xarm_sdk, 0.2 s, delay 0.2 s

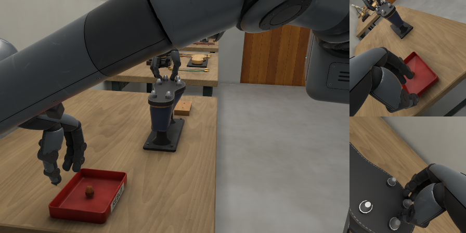R 566 -154 177, 0 1 -100, 91 41 0, 26, tips 16 26 124, 25 68 125, 6 68 124, -13 40 67. L 511 450 137, 0 0 -100, -9 100 0, 30, tips 17 -24 123, 26 -70 125, 6 -70 125, -13 -40 67. Base. Camera 164 837 416, 33 -88 -34, -93 -36 2
right.set_servo_cartesian([566.4, -153.6, 176.6, -179.9, -0.4, 114.5])
right.set_gripper_position(228)
right.move_thumb(16.4, 25.6, 123.5)
right.move_index(25.4, 67.9, 124.6)
right.move_middle(5.6, 67.8, 124.3)
right.move_ring(-13.1, 40.1, 66.8)
left.set_servo_cartesian([511.2, 450.5, 136.7, 180.0, -0.2, -174.9])
left.set_gripper_position(263)
left.move_thumb(16.5, -23.6, 123.2)
left.move_index(25.6, -70.0, 125.2)
left.move_middle(5.6, -69.8, 124.5)
left.move_ring(-13.1, -40.0, 66.7)
base.move(0.0, 0.0, 0.0)

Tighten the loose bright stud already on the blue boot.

right.set_servo_cartesian([567.5, -155.3, 177.0, -179.9, -0.5, 134.8])
right.move_thumb(16.5, 26.1, 123.6)
right.move_index(25.8, 67.8, 124.7)
right.move_middle(5.6, 68.0, 125.0)
right.move_ring(-13.2, 40.1, 66.9)
left.set_servo_cartesian([511.1, 451.5, 135.9, 180.0, -0.2, -174.9])
left.set_gripper_position(268)
left.move_thumb(16.4, -23.6, 123.2)
left.move_index(25.7, -70.1, 125.1)
left.move_middle(5.6, -69.7, 124.5)
left.move_ring(-13.3, -40.0, 66.8)
